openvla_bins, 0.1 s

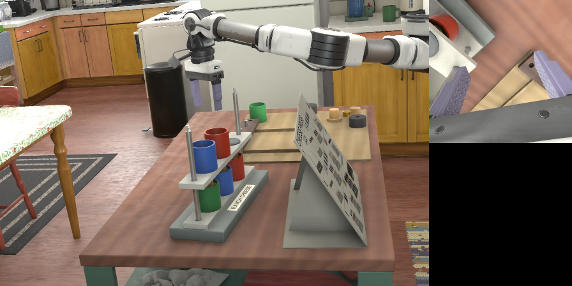R -19 -108 1669, 11 95 31, -64 -17 75, 78. Base. Camera 1501, -10 -94 -31

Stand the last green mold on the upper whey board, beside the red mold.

129 125 151 128 128 128 182 128 128 128
